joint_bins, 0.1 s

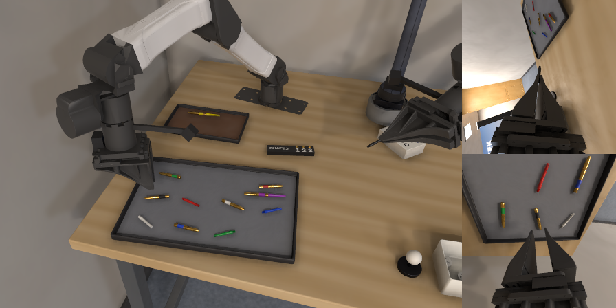R joints -16 48 54 72 84 42, 515 -383 848, 13 7 -99, 84 53 14, 22. L joints 51 -24 150 -8 105 91, 293 16 937, 74 -50 -45, -30 34 -89, 3. Camera 958 11 1398, -69 -33 -64, -43 90 0

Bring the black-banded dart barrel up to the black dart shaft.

128 129 131 123 128 128 74 128 128 128 128 128 128 0
